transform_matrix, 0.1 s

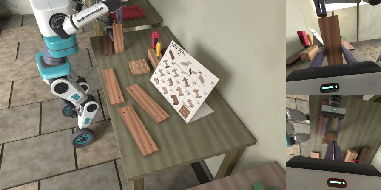R 452 -60 255, 1 1 -100, 99 -17 1, 6. L 435 -53 117, -16 -99 1, -99 16 -1, 68. Base. Camera -79 -1477 998, 32 64 -70, 89 -45 0
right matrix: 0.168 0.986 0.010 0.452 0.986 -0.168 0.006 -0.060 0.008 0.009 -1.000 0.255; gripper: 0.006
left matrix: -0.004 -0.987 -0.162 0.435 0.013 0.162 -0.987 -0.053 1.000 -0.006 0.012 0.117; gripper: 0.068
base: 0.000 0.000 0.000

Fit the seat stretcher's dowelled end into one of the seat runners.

right matrix: 0.167 0.986 0.001 0.452 0.986 -0.167 0.004 -0.060 0.004 0.000 -1.000 0.250; gripper: 0.000
left matrix: -0.001 -0.987 -0.162 0.435 0.004 0.162 -0.987 -0.053 1.000 -0.002 0.004 0.116; gripper: 0.054
